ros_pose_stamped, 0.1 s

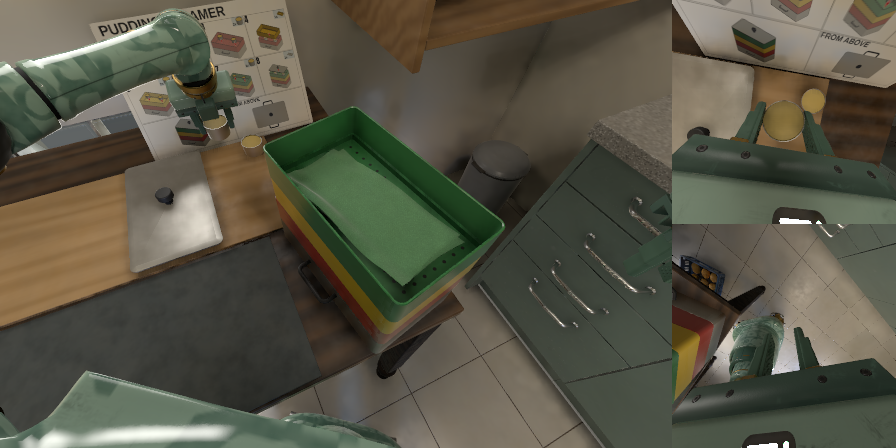R 397 -320 985, -1 0 -100, -1 -100 0, 28. L 643 384 897, 29 19 -94, 54 -84 0, 49. Base. Head 12 55. Camera 160 15 1307, 56 12 -82, 21 -98 0
right_pose: {position: {x: 0.3970, y: -0.3201, z: 0.9849}, orientation: {x: -1.000, y: 0.006, z: 0.004, w: 0.001}}
right_gripper: {position: 0.0285}
left_pose: {position: {x: 0.6428, y: 0.3836, z: 0.8969}, orientation: {x: -0.945, y: -0.276, z: -0.167, w: 0.051}}
left_gripper: {position: 0.0494}
base: {forward: 0.0000, left: 0.0000, turn_left: 0.000}
head: {pan: 0.212, tilt: 0.959}

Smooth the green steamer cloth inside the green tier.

right_pose: {position: {x: 0.3969, y: -0.3202, z: 0.9850}, orientation: {x: -1.000, y: 0.006, z: 0.004, w: 0.001}}
left_pose: {position: {x: 0.6330, y: 0.3558, z: 0.9273}, orientation: {x: -0.945, y: -0.277, z: -0.165, w: 0.051}}
left_gripper: {position: 0.0405}
head: {pan: 0.214, tilt: 0.958}
